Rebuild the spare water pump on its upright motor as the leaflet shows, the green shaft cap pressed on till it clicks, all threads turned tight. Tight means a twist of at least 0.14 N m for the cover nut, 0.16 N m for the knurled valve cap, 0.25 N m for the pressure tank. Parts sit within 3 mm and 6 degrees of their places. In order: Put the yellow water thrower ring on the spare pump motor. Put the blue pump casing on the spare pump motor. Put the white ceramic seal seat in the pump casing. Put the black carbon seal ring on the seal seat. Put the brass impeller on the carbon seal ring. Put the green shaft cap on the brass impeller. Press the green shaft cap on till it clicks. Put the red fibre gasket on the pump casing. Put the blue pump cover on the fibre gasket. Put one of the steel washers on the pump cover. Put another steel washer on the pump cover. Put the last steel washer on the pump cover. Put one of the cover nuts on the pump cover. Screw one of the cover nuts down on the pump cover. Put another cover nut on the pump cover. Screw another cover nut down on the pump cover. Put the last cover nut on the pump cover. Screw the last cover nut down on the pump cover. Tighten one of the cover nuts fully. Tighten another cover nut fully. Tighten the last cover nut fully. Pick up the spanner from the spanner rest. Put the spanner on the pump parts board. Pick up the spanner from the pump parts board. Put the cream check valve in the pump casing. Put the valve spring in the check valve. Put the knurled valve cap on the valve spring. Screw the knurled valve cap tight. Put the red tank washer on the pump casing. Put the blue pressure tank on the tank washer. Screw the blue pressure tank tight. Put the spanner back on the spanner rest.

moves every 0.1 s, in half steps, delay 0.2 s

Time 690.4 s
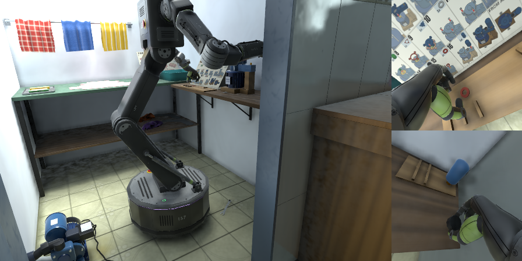C518 R600542536500600500598500521018t515523624i515568625m507545563r490542556l478542551e518499482 L494559725500600499414499450023t516479606i517427607m506456574r490459566l479461560e415460710

R480406571501454501500
R480416582500454500500
R478428592500458500500
R476440599500462500500
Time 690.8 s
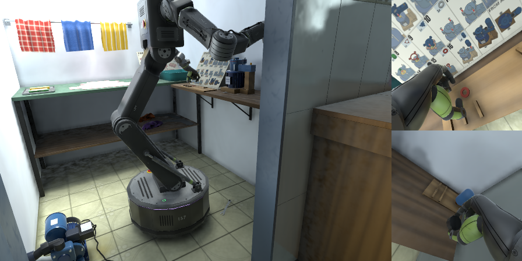C518 R597522550500600500586500552018t515523624i515568625m507545563r490542556l478542551e528494485 L494559725500600499414499450023t516479606i517427607m506456574r490459566l479461560e415460710

R476452605501462501500t499512498r500501500
R476460608501462501500
R475462611500464500500
R475464611500464500500
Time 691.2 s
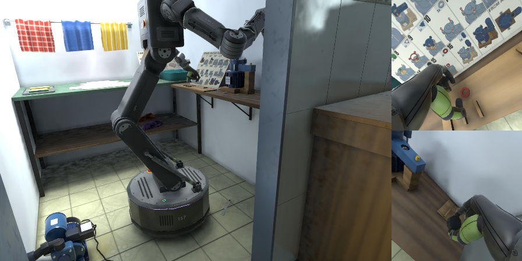C518 R592510572499600500567500574018t515523624i515568625m507545563r490543556l478542551e539494500 L494559725500600499414499450023t516479606i517427607m506456574r490459566l479461560e415460710

R475464611501464499500t501513497
R474470606501468499500
R475478598500474500500
R477488591500480500500
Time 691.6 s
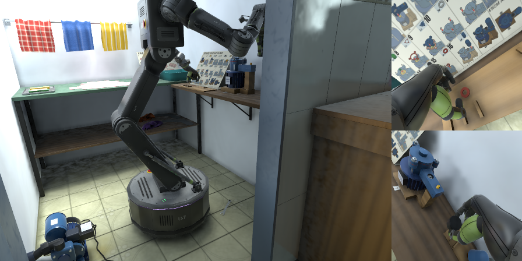C518 R587503596500600500545500589018t514523625i515568625m507545563r490543556l478542551e548491519 L494559725500600499414499450023t516479606i517427607m506456574r490459566l479461560e414460710

R477496588501486499500
R475502586501490499500
R475504586503492500500
R476504584503492500500
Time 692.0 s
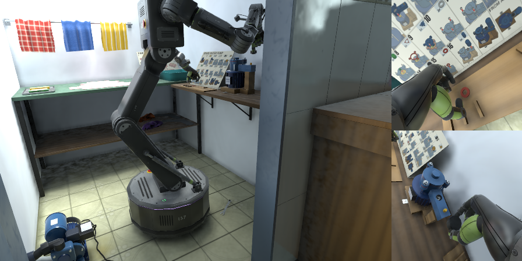C518 R582502617500600499532501595018t514523624i515568625m507545563r490543556l478542551e550489536 L494559725500600499414499450023t516479606i517427607m506456574r490459566l479461560e414460710

R476504581501492499500
R482510564500494500500t502512497
R489522536500496500500
R495522512501498499500
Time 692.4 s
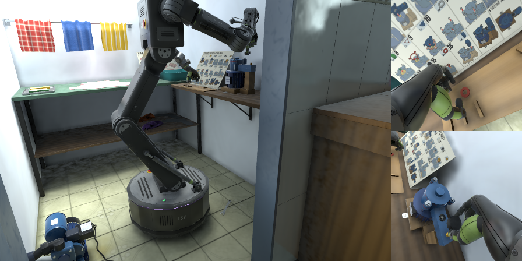C518 R578503635499600500526501596018t514523624i515568625m507545563r490543556l478542551e549487550 L494559725500600499414499450023t516479606i517427607m506456574r490459566l479461560e414460710

R497512500
hold
hold
hold
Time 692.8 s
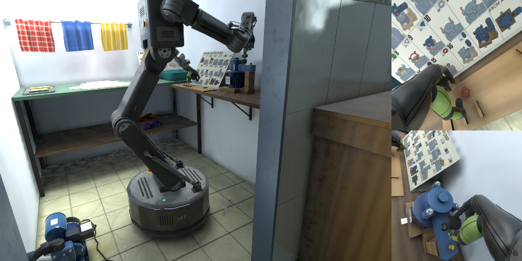C518 R577507638500600500525500597018t515523624i515568625m507545563r490543556l478542551e548488551 L494559725500600499414499450023t516479606i517427607m506456574r490459566l479461560e414460710

R499508496
R499518496
R500524494
R500524497
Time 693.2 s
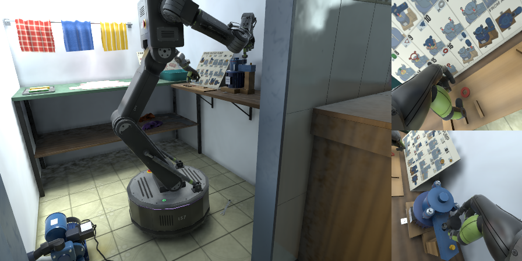C518 R577509638500600500525500597018t515523624i515568625m507545563r490543556l478542551e548489550 L494559725500600499414499450023t516479606i517427607m506456574r490459566l479461560e414460710

R500524497
R497520497
R497512497
hold
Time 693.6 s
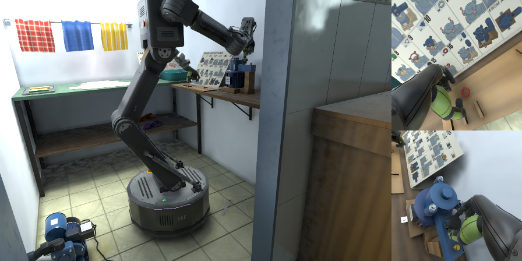C518 R577515638499600500525500597018t515523624i515568625m507545563r490543556l478542551e546492549 L494559725500600499414499450023t516479606i517427607m506456574r490459566l479461560e414460710

R500498497
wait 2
R500500497
R499504496
R497508497
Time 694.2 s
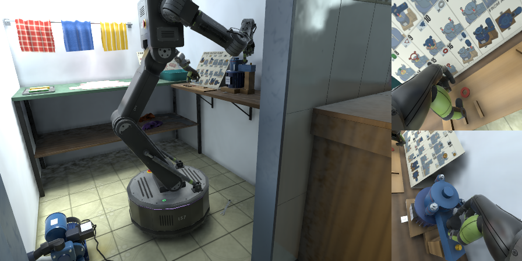C518 R577515638500600500525500597018t515523624i515568625m507545563r490543556l478542551e546492549 L494559725500600499414499450023t516479606i517427607m506456574r490459566l479461560e414460710

R497508497
R499506499
hold
hold
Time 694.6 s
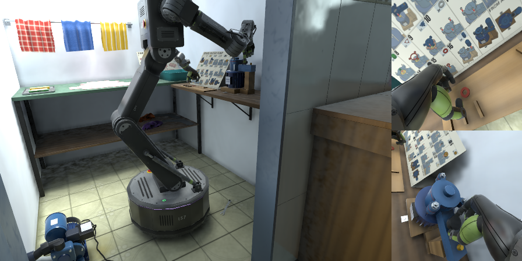C518 R577518638500600500525500597018t515523624i515568625m507545563r490543556l478542551e546493549 L494559725500600499414499450023t516479606i517427607m506456574r490459566l479461560e414460710

hold
R499498496500544500500
R499498496500590500500
R497498494501608499500
R497498494501610499500
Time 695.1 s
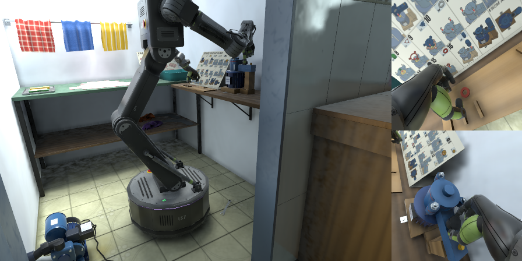C518 R577518638499600500545501589018t515523624i515568626m507545563r490543556l478542551e544496550 L494559725500600499414499450023t516479606i517427607m506456574r490459566l479461560e414460710

R496498496500610500500
R496498496500610500500e479484578
R493498495500608500500e497452575
R493496495499602499500e506434570
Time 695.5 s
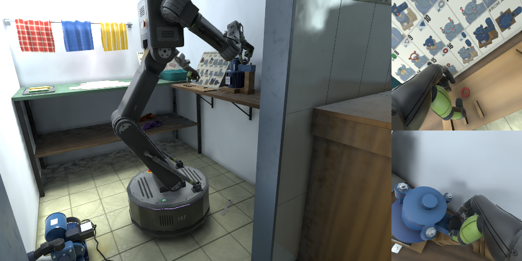C518 R577518638499600501596500529018t514524624i515569626m507545563r490543556l478542551e539497562 L494559725500600499414499450023t516479606i517427607m506456574r490459566l479461560e414460710

R496496496497564500500e503450548
R496496496497524500500
hold
hold
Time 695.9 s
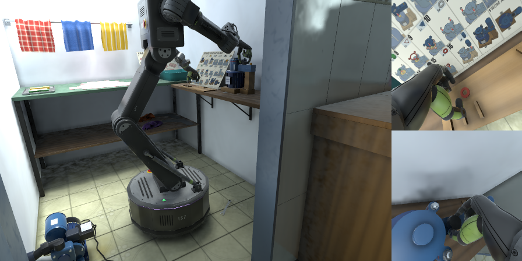C518 R577518638501600500596500472018t515524624i515569626m507545563r490543556l478542551e540488571 L494559726500600499414499450023t516479606i517427607m506456574r490459566l479461560e414460710

R497496497500502503500t501508499i501490498
R499496499500496503500t500503500i500497500e511484498 L497498497
R501494499500456500500t500499500i500501500e541472456
R500496497500412500500t500497500i500503500
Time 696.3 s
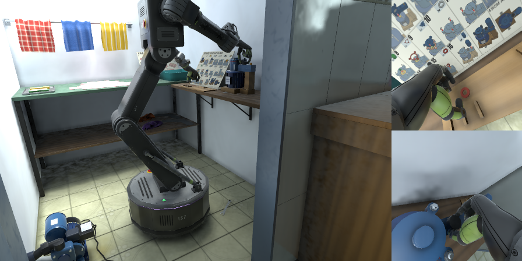C518 R577518638500600500596500471018t515524624i515569626m507545563r490543556l478542551e540487571 L494559725500600499414499450023t516479606i517427607m506456574r490459566l479461560e414460710

R502498496499392501500t500495500i501505500e542492406
R502500496499388501500t499494500i500507500m500499505r500498503l501498502
R501498499499386501500t499497500i500504500m500499506r500498506l500499503
R500500500500386503500t500506500i500493499m500499511r500498510l501497508
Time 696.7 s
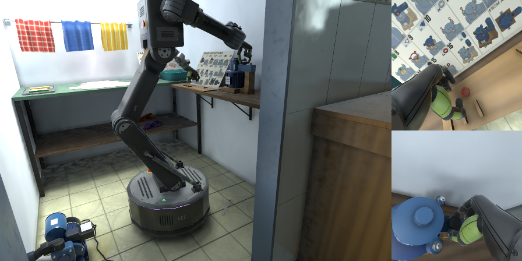C518 R577518638500600500595500532024t515520624i515573626m507545563r490543556l478542551e550484552 L494559725500600499414499450023t516479606i517427607m506456574r490459566l479461560e414460710

R499496501501392501500t500507500i500492499e519474456
R500496500503398500500e524450473
R501494499503428500500t500501500i500499500l500500502e519452488
R506494497503468500500t499505499i501495499m500500499r500500499l500501500
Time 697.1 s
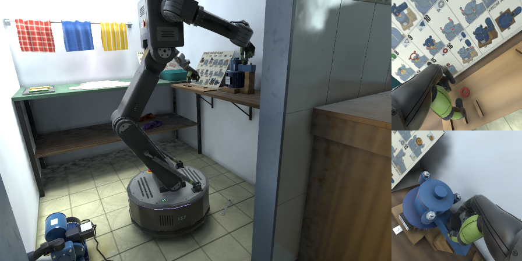C518 R577518638500600498543502590020t515522625i515570625m507543574r490540566l479539559e554479542 L494559725500600499414499450023t516479606i517427607m506456574r490459566l479461560e414460710

R501496499503516500500t500510498i502491498m500500497r500500497l500500498
R500496497503558500500t500512497i502489497
R499496496501582499500i501491498m500500497r500500497l501500497
R499496496501594499500t502512498i500490498m500500497r500500497
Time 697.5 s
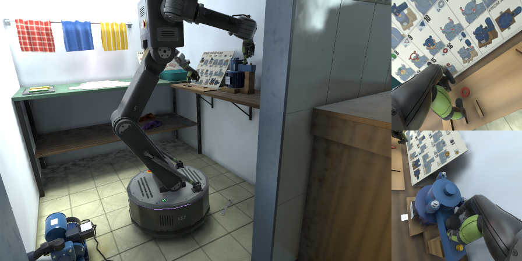C518 R577518638500600500533501594018t515522624i516568625m507543572r490541565l479539558e555476541 L494559725500600499414499450023t516479606i517427607m506456574r490459566l479461560e414460710

R497496497501604499500m500500497l501501497
R497496497501610499500m500500497r500500497e483504574
R497496497501612499500
R497496497500614500500m500500497r500500497l500500498
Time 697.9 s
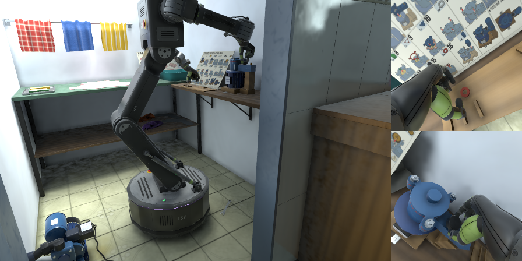C518 R577518638500600500586500550018t515523624i515568625m507543569r490540561l479540555e553478551 L494559725500600499414499450023t516479606i517427607m506456574r490459566l479461560e414460710

R496496498500606500500t502509498i501492498e463488600
R496496498500568500500t501503499i501498499m500500501r499500500l500500499e478476565
R497494497500520500500t500499500i500501500r500500502l500500501e497476521
R500494497500462500500t501496500i500503500e522480467
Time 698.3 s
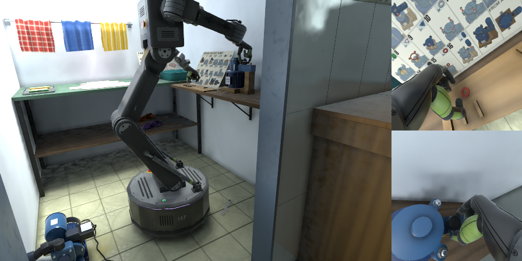C518 R577518638500600500597500476018t514523624i515569625m507543566r491540558l479540553e547476568 L494559725500600499414499450023t516479606i517427607m506456574r490459566l479461560e414460710

R502498496499414501500t501494500i500504500
R500500494499392501500t501494500i500506500m500500503r500500502l500500502
R500500497499388501500t500497500i500504500m500500505r499500503
R499500499499388501500r500500504
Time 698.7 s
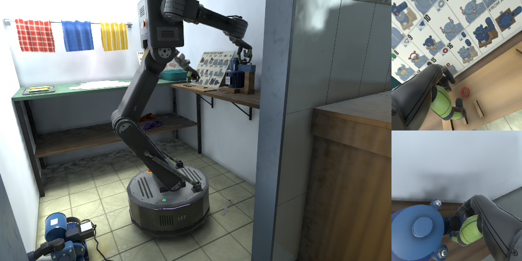C518 R577517638500600500599500512024t515519624i515572625m507543568r491540561l479540554e553474555 L494559725500600499414499450023t516479606i517427607m506456574r490459566l479461560e414460710

R499500501499392501500t500507500i500495500m499500504r500500504l500499504
R499498501501400501500t500506500i500495500r500500503e514470458
R500496500503410500500t500506500i500495500e516448475
R503494497503424500500t500499500i500495500e512446492
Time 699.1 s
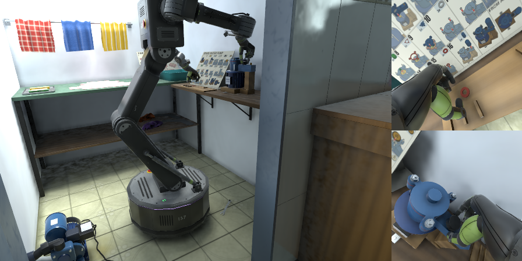C518 R577518638500600499554501584022t515521624i515572625m506543574r490540566l479539558e556471542 L494559725500600499414499450023t516479606i517427607m506456574r490459566l479461560e414460710

R503496497501454501500t500504499i500497499
R501496499501488501500t500508498i501494498m500501498r500500497l500501498
R499500499501530501500t500512498i501491498m501500497l501501497
R499498496503562500500r500500497
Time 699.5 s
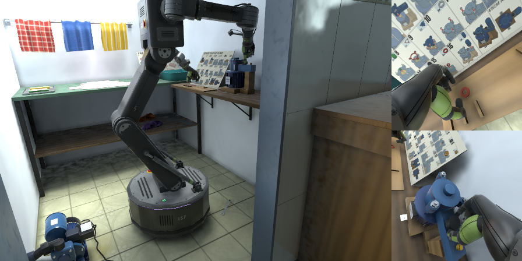C518 R577518638500600499522501598020t516521624i515569625m506543574r490540566l478539559e558464541 L494559725500600499414499450023t516479606i517427607m506456574r490459566l479461560e414460710

R497496497501578499500t502511498m500500497r500500497l501501498
R497496497501588499500m500500497r500500497l500500498
R497496497501596499500t503511498i501489498m500500497l500500498e493498552
R497496497501604499500m500500497r500500497l500500498
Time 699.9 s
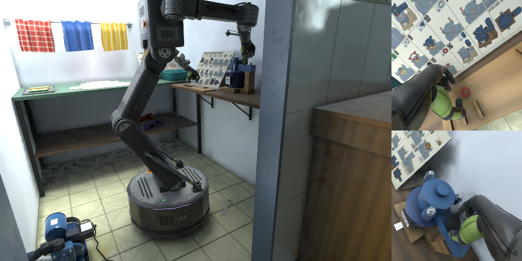C518 R577518638500600500562501578018t514523624i515568625m506543570r490540562l479540556e557463543 L494559725500600499414499450023t516479606i517427607m506456574r490459566l479461560e414460710

R499496499501610499500e478504589
R497496500500612500500t504512498m500500497r500501497l500501498
R496496498500608500500e462506601
R496496498499572499500i501491498m500500497l500501498
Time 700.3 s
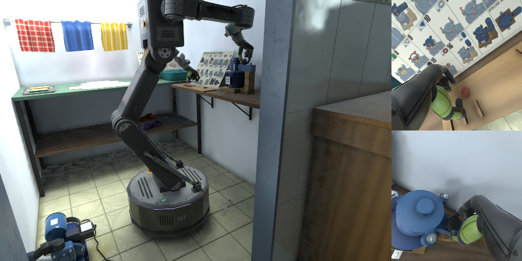C518 R577518638500600501599500513018t513523624i515567625m506543567r490540559l479540553e553464559 L494559725500600499414499450023t516479606i517427607m506456574r490459566l479461560e415460710

R496496498499528499500m500501498r500501499
hold
R499496499
Rt504509498i501492498m500501499r499501499
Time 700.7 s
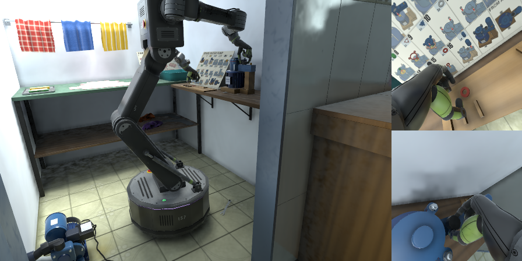C518 R577518637501600500596500471018t514524624i515568625m507544563r490541557l478541551e550465567 L494559725500600499414499450023t516479606i517427607m506456574r490459566l479461560e414460710

R499496499500502500500t501504499i500497499m500501500r500500499
R499496499500498500500t500499500i500501500m500499500r500499500
R500496500500462500500t500497500i500503500m500499501r500499501
R501498499499418501500t500495500i500504500
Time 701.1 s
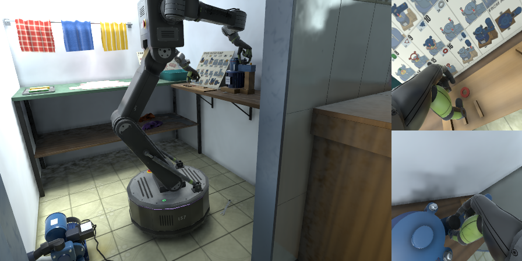C518 R577518638501600500596499472019t514523624i514569625m507545563r490541556l478541551e550465568 L494559725500600499414499450023t516479606i517427607m506456574r490459566l479461560e414460710

R503500495499394501500t501494500i501507500m500499505r500500503l501498502e535486410
R503498495500388503500t501497500i500505500m500500506r500499503l500498505
R500498497500388503500m500499507r500501505l500499504
R497498500501392501500t501505500i500496500m500500507r500500507l500499506e512488436
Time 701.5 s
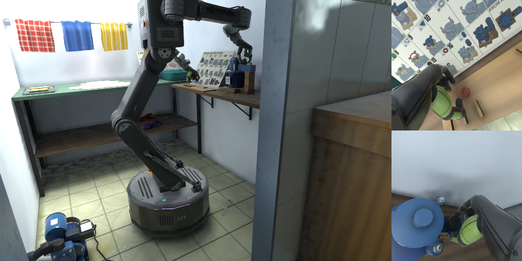C518 R577518638500600499595500530026t514518624i515575626m507543566r490541558l479540552e556463551 L494559725500600499414499450023t516479606i517427607m506456574r490459566l479461560e414460710

R497500500500402500500t500506500i500494500e508474458
R500498500500416500500
R501498499501426501500t500504500i500494500e502498496
R501496499504448502500t500502499i500497499
